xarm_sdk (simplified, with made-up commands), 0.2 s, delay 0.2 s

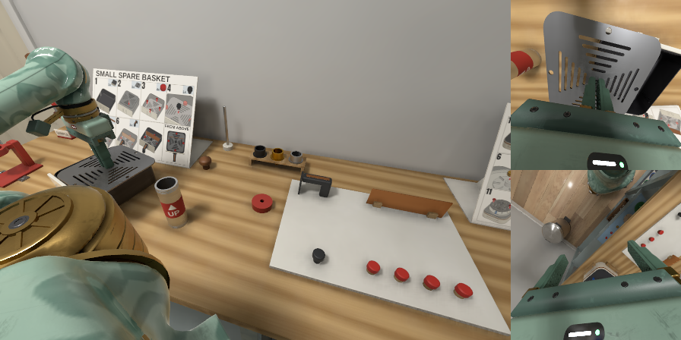R 346 -221 350, 0 0 -100, 0 100 0, 110. L 127 648 136, 0 -1 -100, -34 94 -1, 5. Base. Head 52 37. Camera 143 69 450, 49 62 -61, 78 -62 0
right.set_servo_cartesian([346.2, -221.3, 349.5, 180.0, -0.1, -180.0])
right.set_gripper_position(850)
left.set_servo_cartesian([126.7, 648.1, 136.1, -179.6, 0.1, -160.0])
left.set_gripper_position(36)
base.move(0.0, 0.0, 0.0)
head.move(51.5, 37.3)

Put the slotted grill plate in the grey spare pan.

right.set_servo_cartesian([346.4, -221.6, 349.4, 180.0, 0.0, -180.0])
left.set_servo_cartesian([127.4, 649.3, 124.7, -179.7, 0.1, -160.1])
left.set_gripper_position(1)
